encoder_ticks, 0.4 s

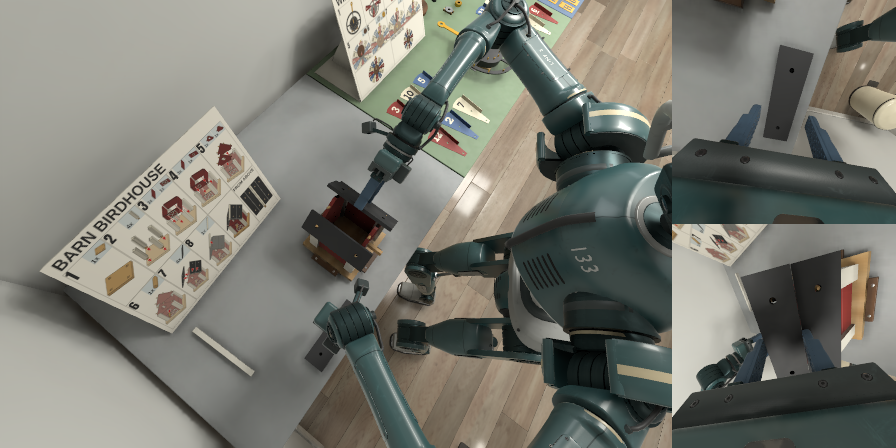R joints 103 48 -105 118 -87 37 94, 456 -46 188, 29 65 -71, -30 -64 -71, 50. L joints 103 49 -116 106 -86 72 -59, 444 227 71, 0 0 -100, -91 41 0, 63. Torso joints 405. Base. Camera 512 286 819, -1 -38 -92, -97 -22 10
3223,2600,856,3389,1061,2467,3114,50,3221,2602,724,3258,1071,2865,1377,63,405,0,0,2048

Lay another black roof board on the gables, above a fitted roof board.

3227,2584,854,3380,1066,2483,3120,40,3221,2602,724,3258,1071,2865,1377,63,405,0,0,2048
